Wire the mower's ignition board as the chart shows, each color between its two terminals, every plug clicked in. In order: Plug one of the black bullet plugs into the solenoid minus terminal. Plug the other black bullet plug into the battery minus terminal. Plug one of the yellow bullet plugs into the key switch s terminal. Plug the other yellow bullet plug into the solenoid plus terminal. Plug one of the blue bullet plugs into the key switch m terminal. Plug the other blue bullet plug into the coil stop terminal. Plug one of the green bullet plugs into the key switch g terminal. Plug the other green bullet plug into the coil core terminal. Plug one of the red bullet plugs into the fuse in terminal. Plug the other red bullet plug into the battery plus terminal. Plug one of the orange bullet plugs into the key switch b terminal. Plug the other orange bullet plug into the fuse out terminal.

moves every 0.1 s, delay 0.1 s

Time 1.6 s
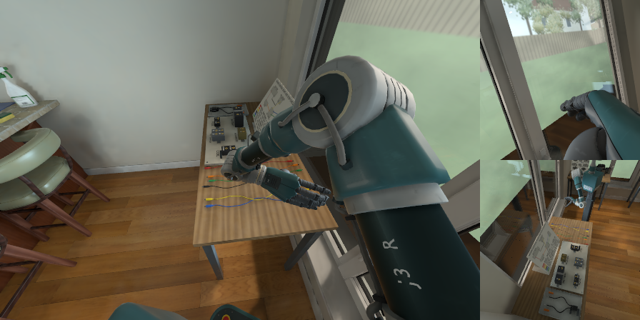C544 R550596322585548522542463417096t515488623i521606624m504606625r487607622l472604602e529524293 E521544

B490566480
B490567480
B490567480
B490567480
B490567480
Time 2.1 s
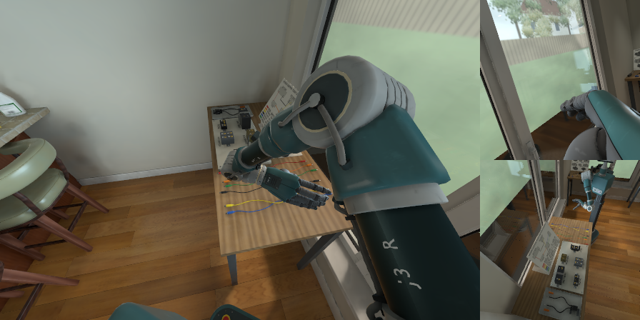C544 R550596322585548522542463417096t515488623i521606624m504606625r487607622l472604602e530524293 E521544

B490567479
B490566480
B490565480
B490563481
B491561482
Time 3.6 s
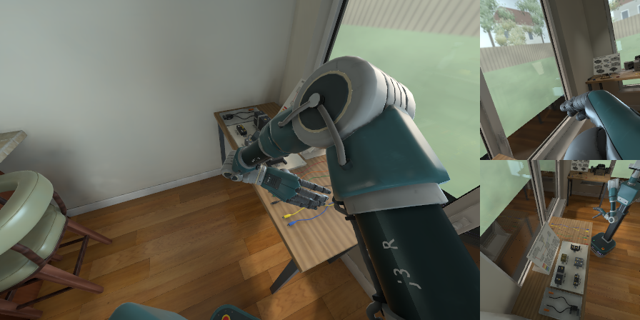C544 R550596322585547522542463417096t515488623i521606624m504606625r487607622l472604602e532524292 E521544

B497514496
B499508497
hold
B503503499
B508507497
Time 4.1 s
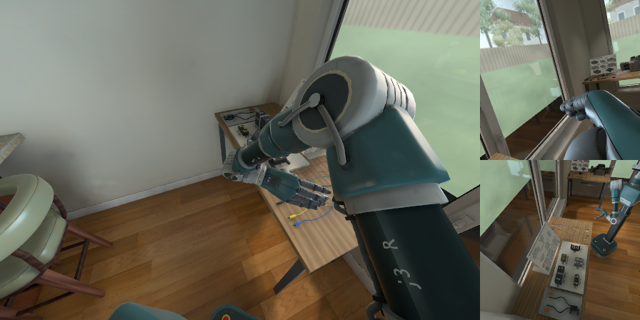C544 R550596322585547522542463417096t515488623i521606624m504606625r487607622l472604602e533524293 E521544

B514512493
B520516491
B525521489
B530525487
B534528484
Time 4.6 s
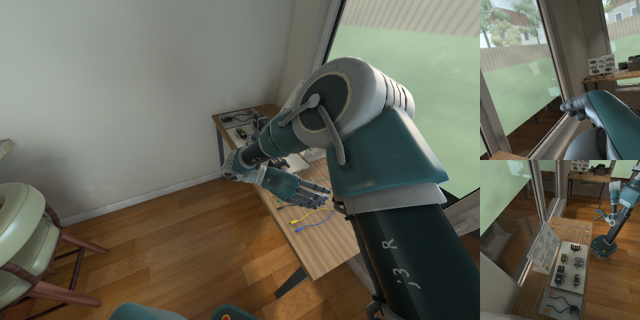C544 R550596322585548522542463417096t515488623i521606624m504606625r487607622l472604602e532524295 E521544

B538531482
B542534480
B546537479
B549539478
B552542477
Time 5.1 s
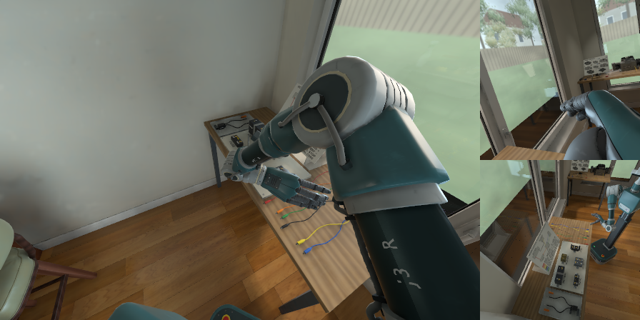C544 R550596322585548522542463417096t515488623i521606624m504606625r487607622l472604602e532524296 E521544

B554543475
B556545474
B557545474
B557546474
B557546474
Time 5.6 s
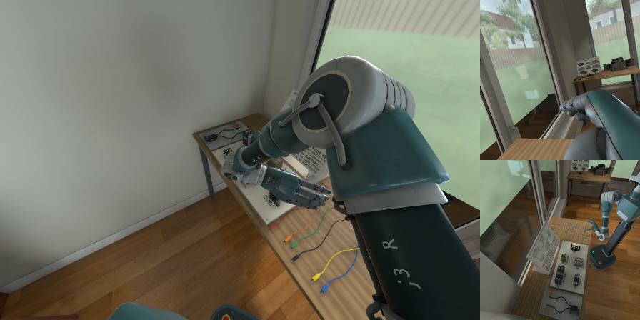C544 R550596322585548522542463417096t515488623i521606624m504606625r487607622l472604602e532524296 E521544

B557546474
B556544475
B554543476
B552542476
B549540477
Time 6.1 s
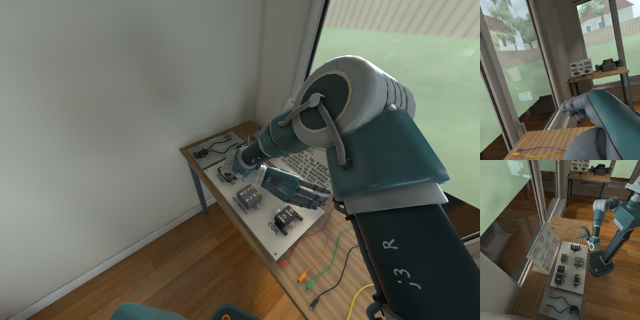C544 R550596322585548522542463417096t515488623i521606624m504606625r487607622l472604602e532524295 E521544

B546537479
B543535481
B539532482
B535528484
B530524486
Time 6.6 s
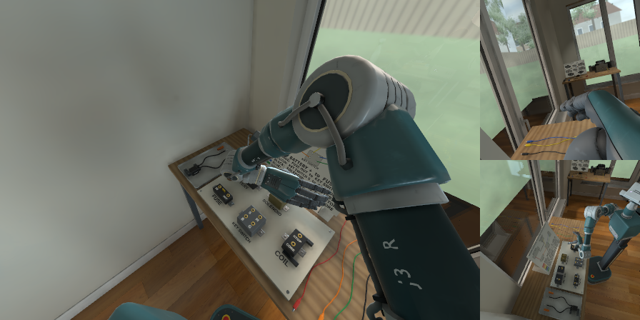C544 R550596321585547522542463417096t515488623i521606624m504606625r487607622l472604602e532524294 E521544

B525521488
B520517490
B515513493
B510508496
hold
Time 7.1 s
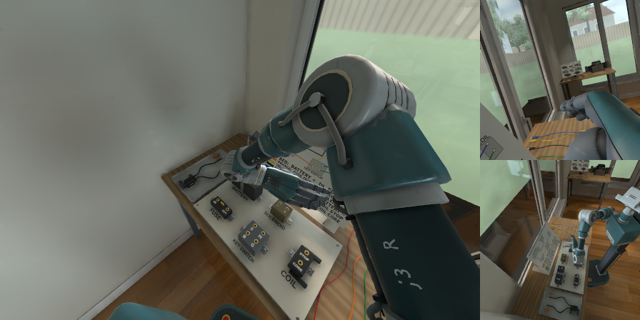C544 R550596321585547522542463417096t515488623i521606624m504606625r487607622l472604602e532524292 E521544

hold
hold
hold
hold
hold
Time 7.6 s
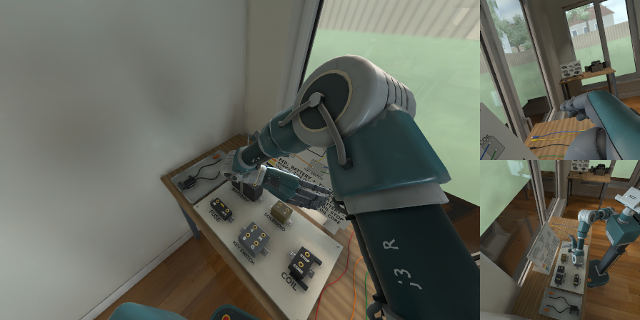C544 R550596322585548522542463417096t515488623i521606624m504606625r487607622l472604602e532524293 E521544

hold
hold
E499500
E485504
E457512
E422522
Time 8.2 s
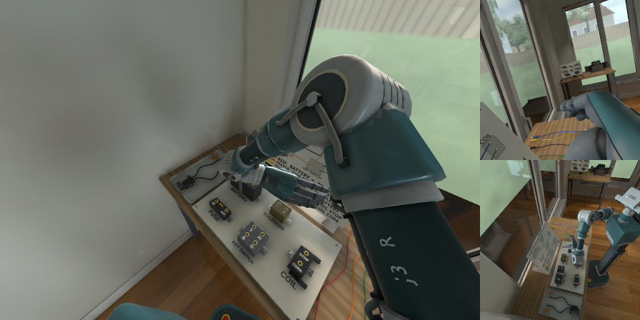C545 R545596324584548527547463420096t515488623i521606624m504606625r487607622l472604602e529524294 E518544

E391530
E372535
E368536
E380533
E407526
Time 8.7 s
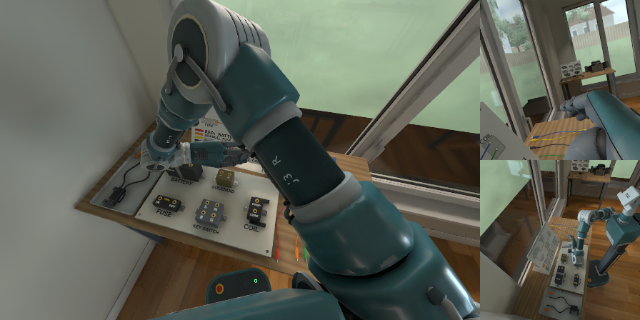C554 R481592334553548570584463461096t515488623i521606624m504606625r487607622l472604602e485520300 E483554

E444516
hold
hold
hold
hold
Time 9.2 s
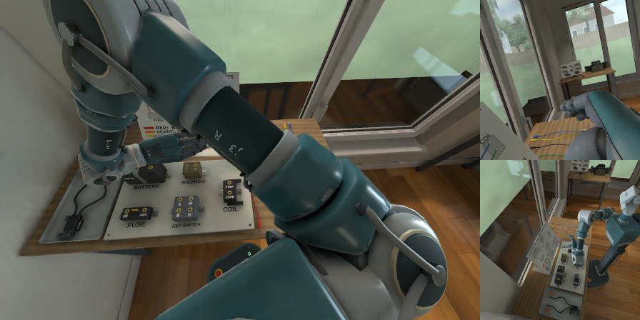C558 R461591329539548579590463478096t515488623i521606624m504606625r487607622l472604602e472519297 E471557

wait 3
Ri499500500m500491500r500498500
Ri497500500m500470494r500475500l501490505
Ri495500500m501447474r501445484l504460505
Ri495500500m502449453r502441459l507438484
Rm502470457r503461446l506448457
Rr501487462l503475456
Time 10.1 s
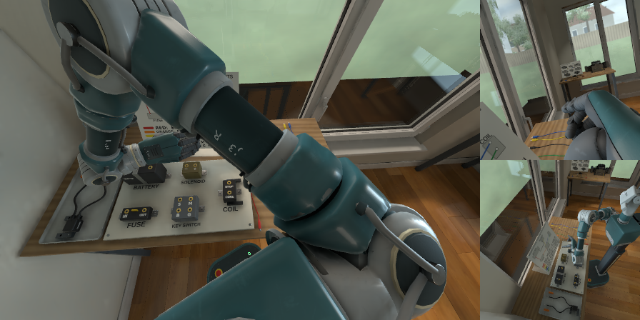C558 R461591329539548579590463478073t515488623i516605624m505547590r489545594l477551599e472519297 E471557

Rr501498484l500497472
Rm500499498r500500495l500501491
Rr500500498l501501496
hold
Rl500500499
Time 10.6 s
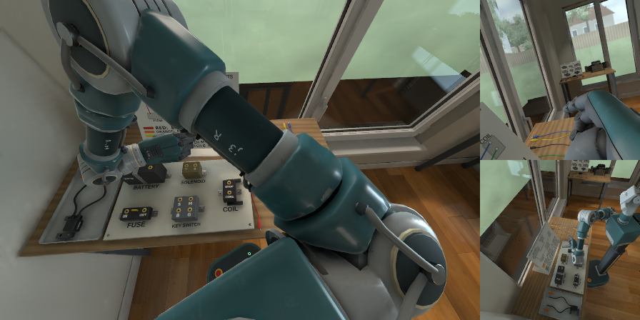C558 R461591329539548579590463478072t515488623i515605624m506543575r490540566l478539560e472519297 E471557

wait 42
R500500499500500501500i500498501
R501502501498502507500t500506502i500488502e509499511
R501504503495504514500t500511501i500483499e520498524
R500506504492507521500t500511501i500486497e532501538
R498506504491509527500t500511500i500490490e540503542
R497505504490511529500t500509496i501490484e539497533
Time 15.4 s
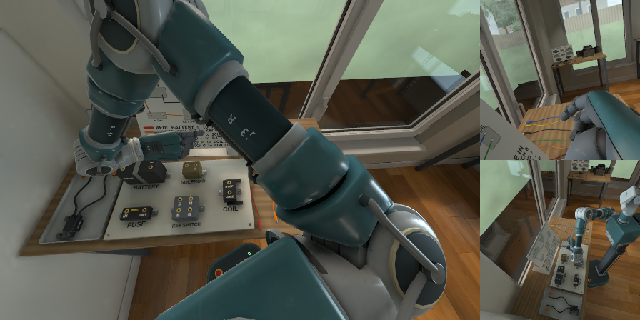C558 R461594330532562572595482473052t515499625i515588623m506543575r490540566l478539560e484519310 E471557

R496504503490512530500t500511489i501489486
R494504502490513530500t500512483i501490492
R493505502489515531500t500509486i501490498
R495505503488517530500t501511492i501489500
R496506504488518530500t501510497i500495500
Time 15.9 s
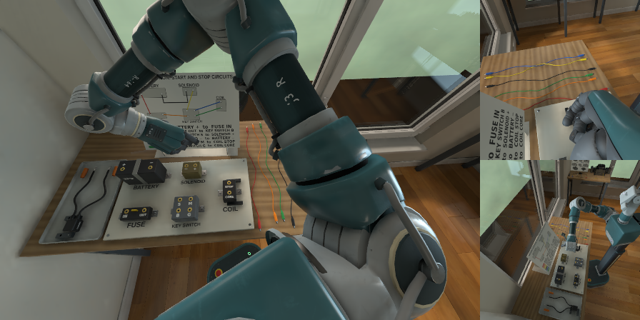C558 R457597332507584553583525450026t516516608i517570608m506543575r490540566l478539560e505516322 E471557

R497506503488518529500t501510499i500496500
R498506503487519528500t500504499i500498499
R498506502487520526500t501505498i502490496m500500498r500501498l501500498
R498506502487521525500t500498500i500499500m500501500r500501500l501500500e548518513
R497505502486522526500t501502500e550521510
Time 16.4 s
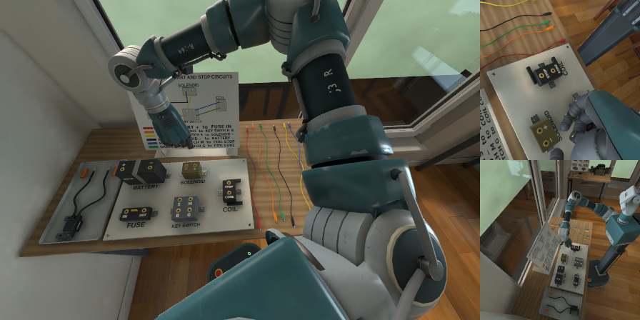C558 R454601333478591537541542419010t517527606i518561606m506543573r490540565l479539559e530523331 E471557

R498505502485523526500t500503499i500499500m500500501e552524507
R499504502485523525500t501512496i502490495m500500497r500500497l500500498
R500503502486522523500t500501500i500501500m500499500r500499500l499500500
R501503501485523522500i499505502m500500501l500500501
R503503501485524522500r500500502l500500501
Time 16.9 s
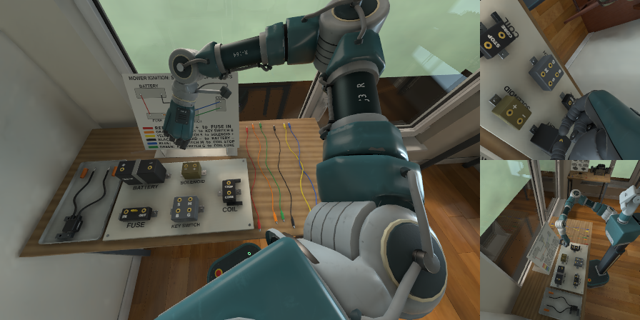C558 R452602335453583529488526404004t518533604i519560605m506543573r490540565l478539559e555536332 E471557

R504503502485525521500t500498501
R506502502485525519500
R507501502485526518500
R509501503484527518500
R511500503484527516500
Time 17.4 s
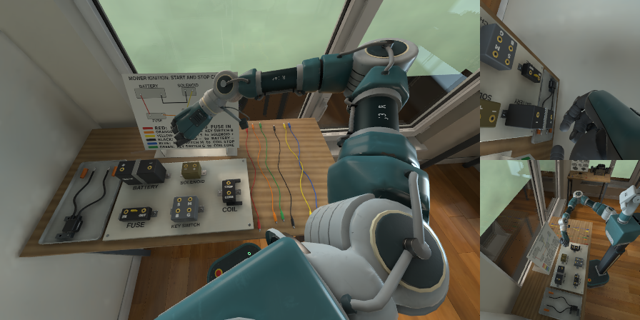C558 R455603338440573533442488419010t517529606i518565607m506544574r490540566l478539560e575550326 E471557

R514499504485527514500
R516499505485528512500
R519500506484529511500
R522500507483529510500
R526500507483529508500
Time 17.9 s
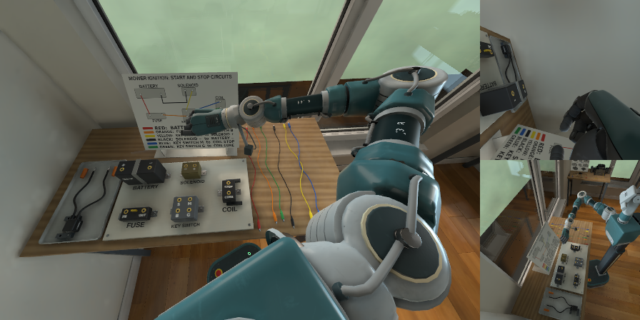C558 R464603342443570543418455465010t517529606i518565607m506544574r490540566l478539560e589554317 E471557

R529501508483529508500
R531501510484530508500
R534504511484530508500
R536505511484529507500
R538507512484529508500
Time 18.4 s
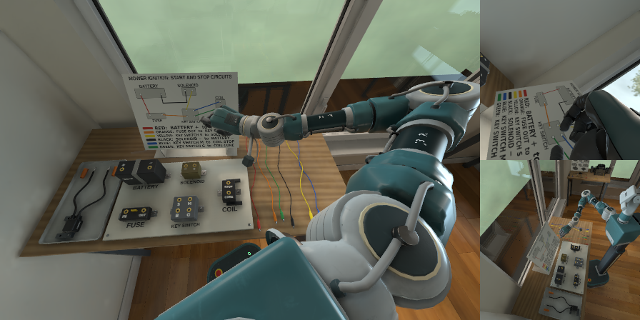C558 R481605348457577547423441526010t517529606i518565607m506544574r490540566l478539560e599556307 E471557

R540509514484530508500
R540512515485531508500
R540514516486530508500
R539516518487530508500
R539518520487530509500
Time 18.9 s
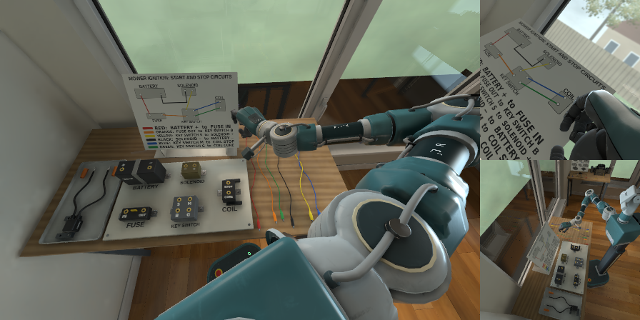C558 R503612356470584545460446574010t517529606i518565607m506544574r490540566l478539560e604556301 E471557

R537520520488530509500
R535521520489530509500
R534523521489531509500
R533525523490532509500e490501515
R530525522492531509500e486502517
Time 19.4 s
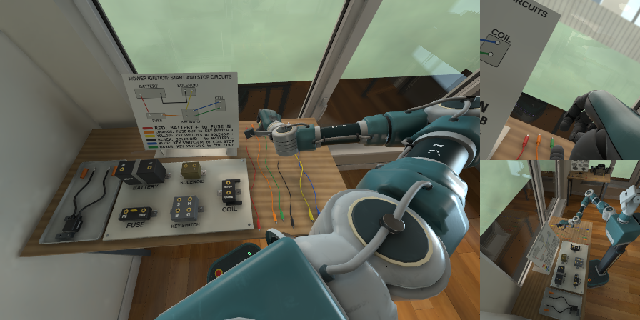C558 R523623367478589540516462591010t517529606i518565607m506544574r490540566l478539560e602557304 E471557

R526524521493531509500e484503519
R525527520493532510500
R524528521494533510500
R521527521495533509500
R517525520496533509500
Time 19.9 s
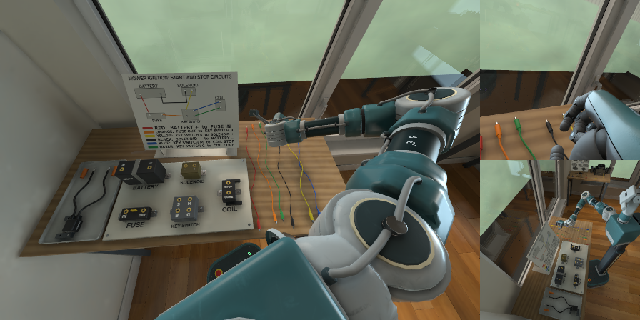C558 R537638379485590540569481569010t517529606i518565607m506544574r490540566l478539560e592560314 E471557

R514525518498533509500
R512524517499532509500e473512519
R508520513499528508500e475511516
R505515509500522506500e481509511
R503511504500517504500e485508508
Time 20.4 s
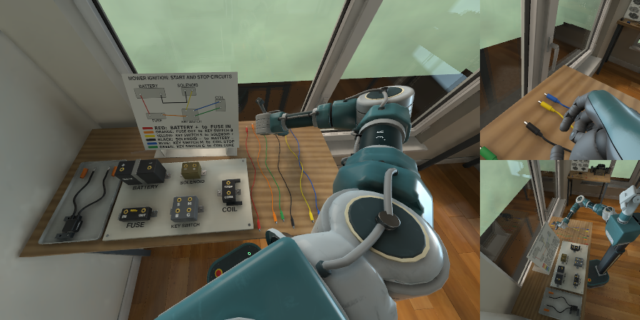C558 R544650387493590543597496523010t517529606i518565607m506544574r490540566l478539560e580566322 E471557

R502508502500512503500
R500504501500507502500
hold
hold
hold
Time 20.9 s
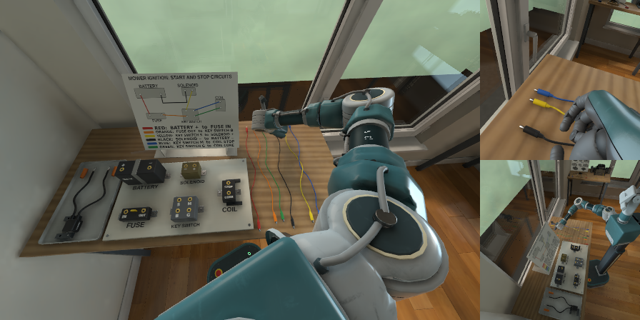C558 R545653389497590544600500507010t517529606i518565607m506544574r490540566l478539560e577568324 E471557

hold
hold
R500498498
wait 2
R500499498
hold
R500500500t500502500i500498500
R501503505500501500500i500498499r500500499
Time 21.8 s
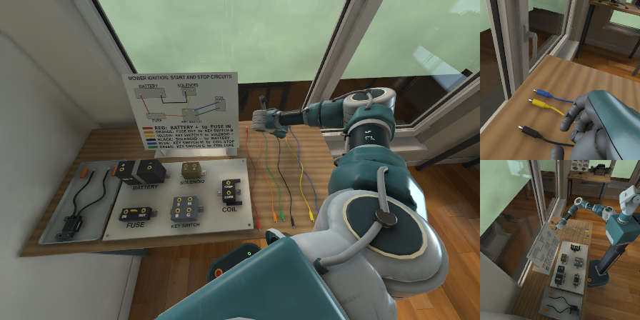C558 R545653389497590544600500508010t517529606i518564608m506544574r490540566l478539560e577568323 E471557

R503507512500502500500t501508497i501493497m500500497r500500497l501500498
R504510517500503500500t500501500i500499500m500500499r500499500l501500500
R505511518500504500500t501505498i501495498m500500499r500500499l500500499
R504512516t500498502i500501502m500500502r500500502l500500501
R503513511500502500500t500501500i500498500m500500501r500501500
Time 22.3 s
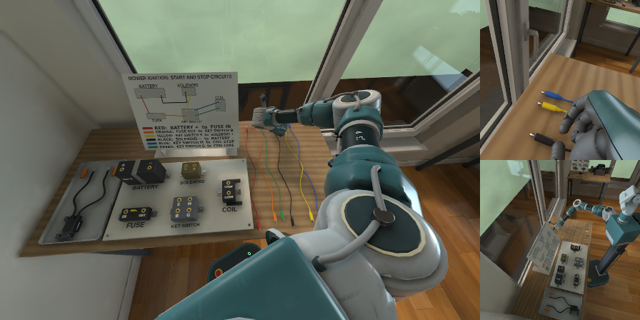C558 R547658397499590544600500503001t518535605i519559606m506543573r490540565l479539559e571571326 E471557

R502512506t499497502i499502502m500500501r500500501
R501510502
R500509499
R500508498
R500505499
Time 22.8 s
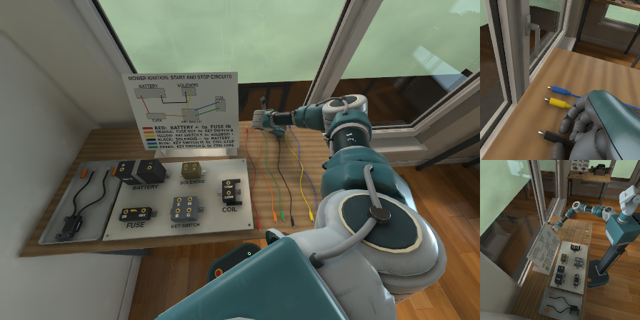C558 R548664399499590544600500502005t518532606i518561607m506543574r490540566l479539559e568575327 E471557

hold
hold
R500502498t500502501i500498501
R500501497t500505501i501496501
R500500497
Ri500495500
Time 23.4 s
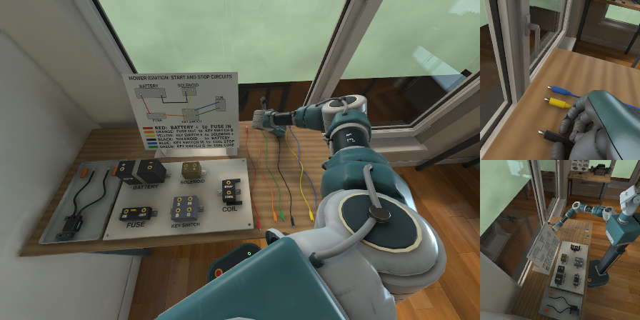C558 R548663399499590544600500502001t518535607i519559608m506543574r490540566l479539559e569575327 E471557

Rt499498499i500499499
Rt499501498i500497498m500500499r500500499l500500499
R499501498t500503497i501496497m500500497r500500497l501500497
Rt500505498i501495498
Rt500505498i501495498m500500497r500500497
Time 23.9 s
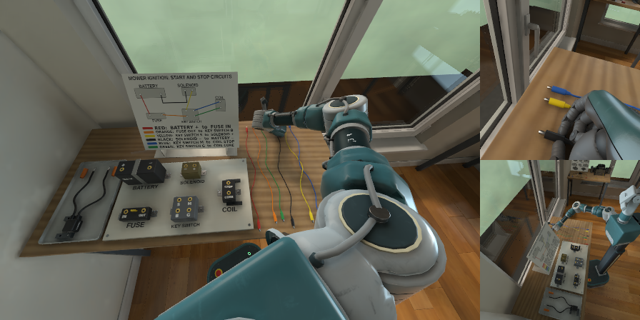C558 R548664399499590544600500502000t518536605i519557607m506543572r490540564l479539558e569575326 E471557

Rm500500497r500500497l501500498
Rt500505498m500500497l500500498
Rm500500497r500500497l500500498
Rm500500497r500500497l500500498
R500499498
R500496498m500500497r500501498l500501498
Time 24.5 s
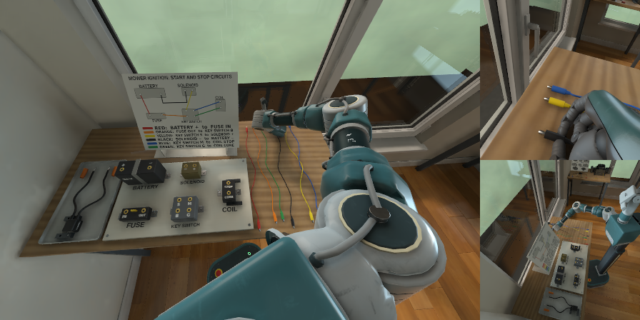C558 R548664399499590544600500502000t518536605i519557607m506544566r490540559l479539554e569575326 E471557

R500491498e503493500
R500483499t500503499i500496499m500501498r500501498e505490500
R500476499501499500500t500502500i500498500r499502499l500501499e509488499
R501471503500495499500m500501501r499502500l500501500e511486498
R502467507499489497500m500500502r500501501l500500501
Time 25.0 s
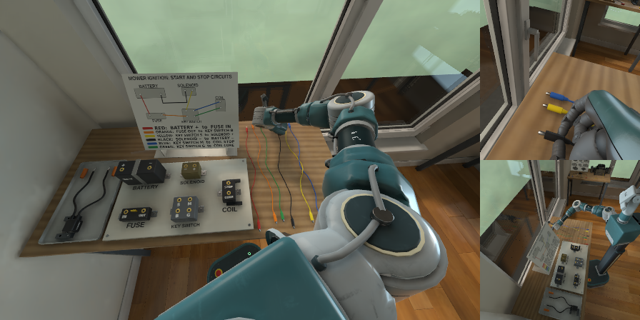C558 R548656399498590544600500503000t518536606i518557608m506544564r490541557l478541552e573569326 E471557

R502461511498485496500i501497499r500500502
R502455512499482495500
R503446516501479493500
R503441519503477492500e521478489
R502439521505476491500e519479489
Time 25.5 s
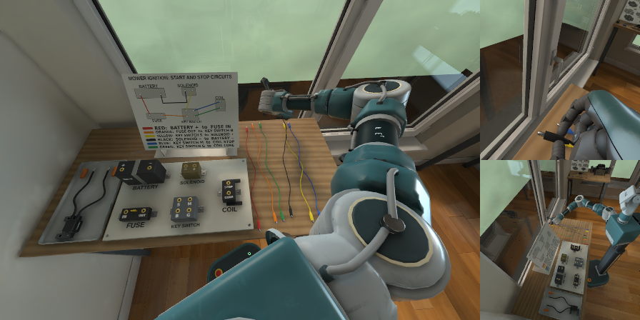C558 R549633406494591541594491534000t518535607i519557608m506544565r490542559l478540553e583559321 E471557

R500439521506476489500t501503498i500497498m500500501l501500501e517482489
R497440519507476487500
R494442516508475486500t501504498i500496498
R490446511508475484500t501505498m500500499r500500499l500501499
R487450506509475483500i501495498m500500498r500501498l500501498
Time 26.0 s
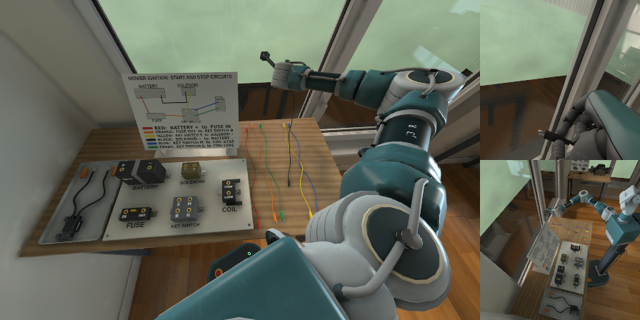C558 R548603417493587548566468568000t518536606i519556608m506544566r490542559l479540554e591552315 E471557

R481456497509475483500t501506497i501495497m500501497
R476464487508474482500i501494496r500501498
R469476471507473482500l500500499
R463487457505473484500i501495497
R460494450504474486500i501494497r500500499
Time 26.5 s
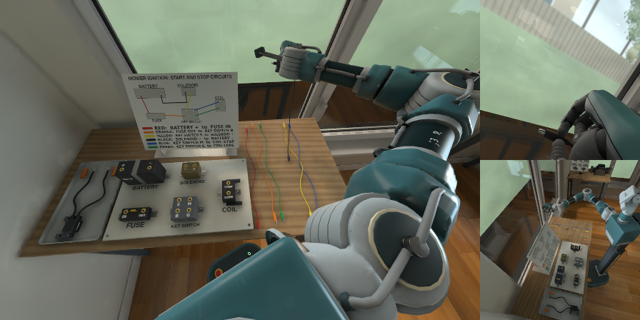C558 R536584411496582557515444582000t519536606i519556608m506545563r490543557l478541551e599551307 E471557

R459497449504476488500
R457498449504478490500
R453498448504478490500
R450499449505478490500
R447500451506478489500
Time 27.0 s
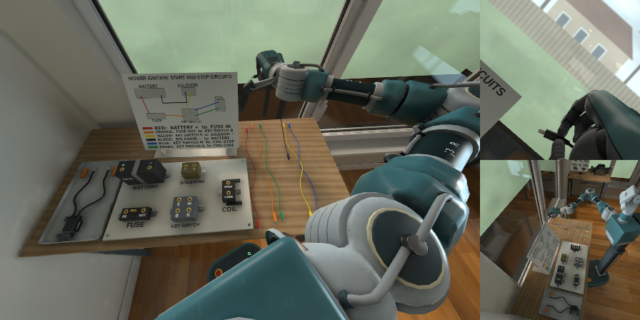C558 R513582385488579560470440574000t519536606i519556608m506545563r490543556l478541551e602552304 E471557

R445504455507478487500
R444506458509478485500
R445509461510479485500t500505498i501495497m500500499
R446510462511479485500i501496498
R447513463512480485500t499502499i500497498m500500501
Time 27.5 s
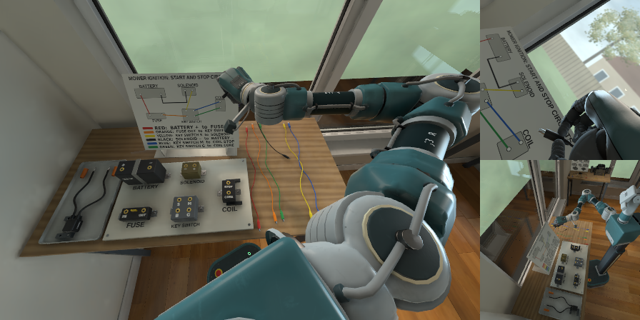C558 R485585364483573566431443545000t519536606i519556608m506545563r490543556l478541551e591553316 E471557

R447515464514480485500m500499502r500500502l501500501
R449521464515481485500t500502499m500499503r500499502l501500502
R453527464515482485500r500499502l501499502
R459534465514483484500
R465541467515485484500e444485523
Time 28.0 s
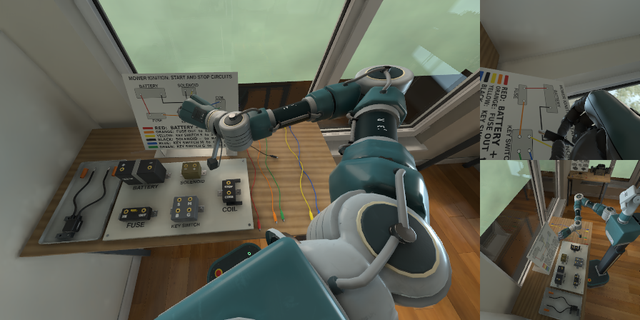C558 R459596346477560577408460504000t518535606i519556608m507544565r490542558l479541553e569559329 E471557

R472550470515487484500e439484520
R478553475516489484500t500503499m500500501r500500501l500500501e446503513
R486553481514492485500i500497499e459522506
R492544489513495488500e468523502
R496533494511497491500e482524499
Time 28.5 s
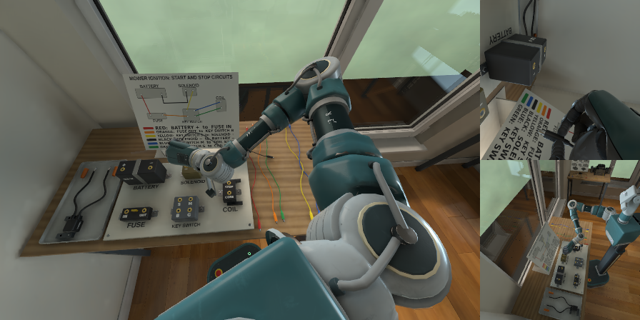C558 R447621334476544586403490478000t518535606i519556608m507544566r490542559l479540554e543561336 E471557

R497525495508498494500e492525497
R498513497504499497500e499515498
hold
hold
hold
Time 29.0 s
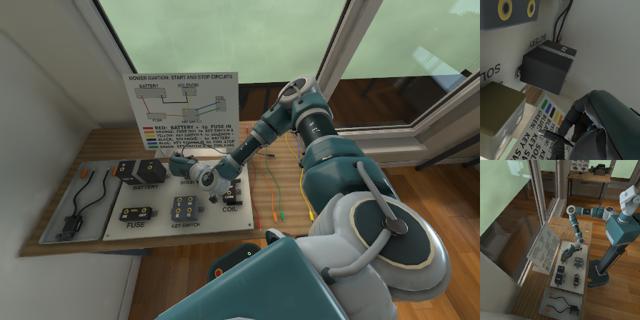C558 R446629333477538590403500476000t518535606i518556608m507544566r490542560l479540554e541568335 E471557

hold
hold
R500500499
hold
hold
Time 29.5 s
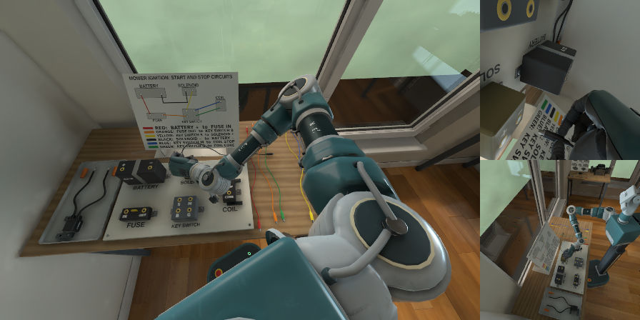C558 R446629333477538590403499476000t518535606i518556608m507544566r490542560l479540554e541568335 E471557

hold
hold
hold
hold
R495510500502500500500t500504499i501496498m500500501
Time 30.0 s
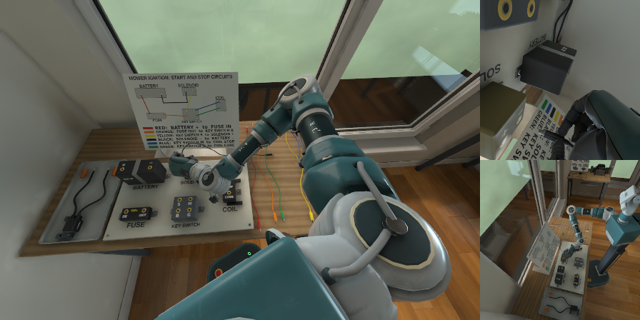C558 R446630333477538590403499476000t518535606i518556608m507544566r490542560l479540554e541568335 E471557

R491519501504500501500t500505498i501495497m500500499r500500499l500501499
R492521501i501494497m500501498r500501498l500501498
R497515500t500506497r500501497
R500510499m500501498l500501498
R500508498m500500498
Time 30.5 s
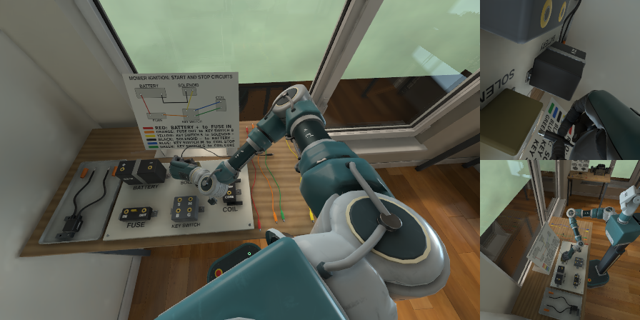C558 R444637334477535591403499476000t518536606i519556608m507545564r490543557l478541552e538575334 E471557

hold
R500503499t502507497i502493496
Rt502508496i502492495
Rt503509495i502491494
Rt502510495i501489493r499501499
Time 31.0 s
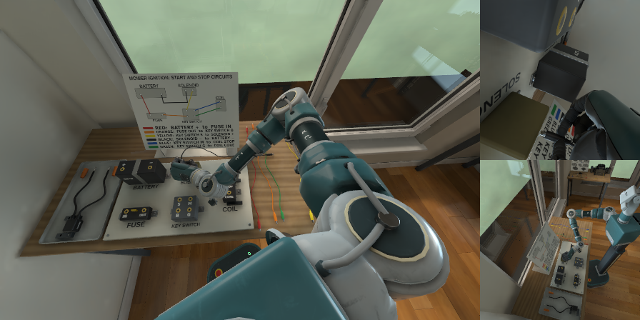C558 R443639334477534591403499475000t517536606i519556608m507545563r490543557l478542551e537575334 E471557

Rt503514493i502486491r499500500
Rt504521487i504480485m500500501
R500501499498500500500t504523485i505479484
R500501499494500502500i505478483e505496501
R501501500491499504500m500500499r500500499
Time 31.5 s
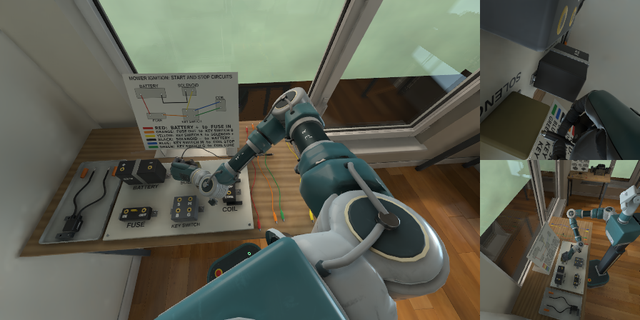C558 R444639335477536590403498476000t517537606i519556608m507545563r490543556l478542551e538575334 E471557

R501503499493499504500t505523485
R501506498497500504500
R500508497499500504500
R500509497498500503500
R500509497498500503500
